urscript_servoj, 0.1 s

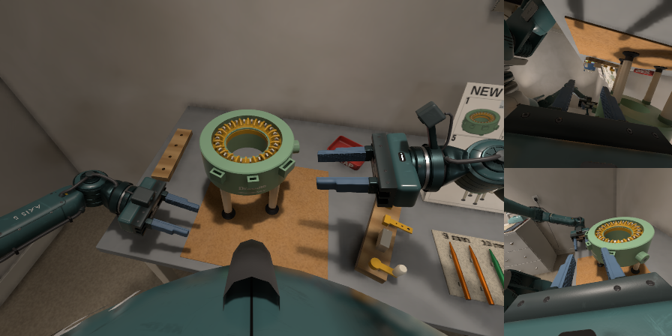R joints 20 71 -33 127 -50 36 -66, 368 -119 249, 20 95 -26, 98 -21 1, 48. L joints 28 52 -53 90 -43 69 -101, 367 135 89, -22 -95 -24, 98 -22 0, 48. Torso joints 410. Base. Head 0 49. Camera 107 0 552, 66 0 -75, 0 -100 0
servoj([0.3442, 1.2354, -0.5785, 2.2237, -0.8740, 0.6231, -1.1540]) # right
rq_move(143) # right
servoj([0.4946, 0.9100, -0.9225, 1.5762, -0.7573, 1.2118, -1.7683]) # left
rq_move(143) # left
set_torso([0.410])
set_base([0.000, 0.000, 0.0000])
set_head([-0.0014, 0.8537])

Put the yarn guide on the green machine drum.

servoj([0.4309, 1.2776, -0.6350, 2.1922, -0.9541, 0.6925, -1.0368]) # right
